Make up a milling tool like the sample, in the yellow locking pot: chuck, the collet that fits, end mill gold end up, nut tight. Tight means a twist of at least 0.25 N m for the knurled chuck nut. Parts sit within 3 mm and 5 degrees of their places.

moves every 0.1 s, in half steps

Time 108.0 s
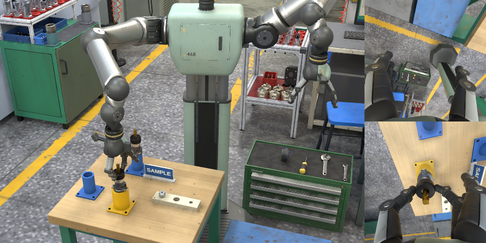C529 R442732578500600500552500585035t500473644i523579644m500525646r477589640e421638646 L613686619500600499400500510126t500576645i523426647m500426647r477426647e643595687

R500498500500612500500e507496498
R500498500500610500500e504502498
R500498500499612502500e504502498
R500498500499610502500e504500498
R500498500499610502500e504502498
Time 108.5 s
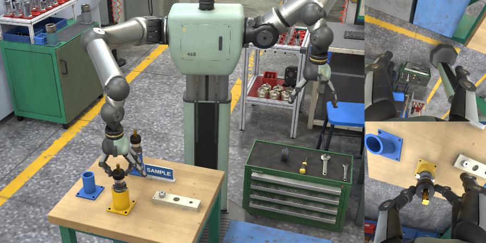C529 R442732578500600500600500498035t500473644i523578645m500525646r477589640e421638646 L613686619500600499400500510126t500576645i523426647m500426647r477426647e643595687

R499500502499612502500e505504496
R499498502499612502500e505502496
R497498500500610500500e505502496
R497500500500610500500e505504496
R499498502499610502500e509498495
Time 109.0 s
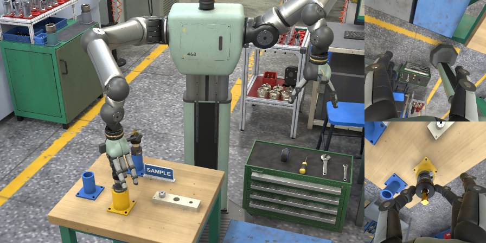C529 R442732578500600500547500412035t500472644i523578645m500525646r477589640e421638646 L613686619500600499400500510126t500576645i523426647m500426647r477426647e643595687

R499498502499612502500e504500498
R499498502499612502500e505502496
R498498503500612500500
R498500503500608500500
R498500503500586500500e504514495
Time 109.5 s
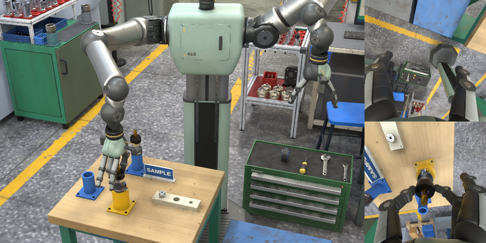C529 R442732578500600500448500415035t500472645i523578645m500525646r477589640e420640646 L613686619500600499400500510126t500576645i523426647m500426647r477426647e643595687

R498498503500562500500
R498498503500534500500
R498498503500512500500
hold
hold
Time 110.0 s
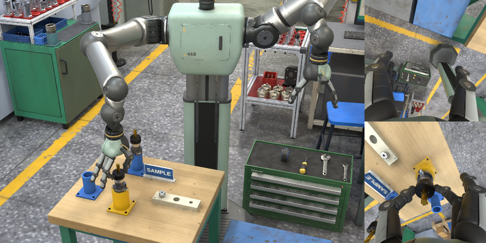C529 R442732578500600500425500434035t500472645i523578645m500525646r477589640e420641646 L613686619500600499400500510126t500576645i523426647m500426647r477426647e643595687

R499498502500496500500t500511497m500482494
R499498502500488500500t500504499m500494498
R499498504500472500500t500499500m500501500
R499498504500450500500
R499500502501422498500
